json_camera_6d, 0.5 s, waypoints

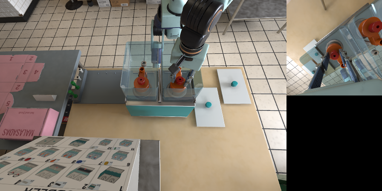R 151 -64 557, 8 41 91, -91 -33 23, 40. Base. Camera 780, -7 -41 -91
{"arm": {"position": [0.151, -0.064, 0.557], "rotation": [-0.396, 0.850, -0.347, -0.915, -0.333, 0.230], "gripper": 0.040}, "base": [0.000, 0.000, 0.000]}

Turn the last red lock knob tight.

{"arm": {"position": [0.150, -0.064, 0.557], "rotation": [0.584, 0.720, -0.375, -0.808, 0.558, -0.189], "gripper": 0.041}, "base": [0.000, 0.000, 0.000]}
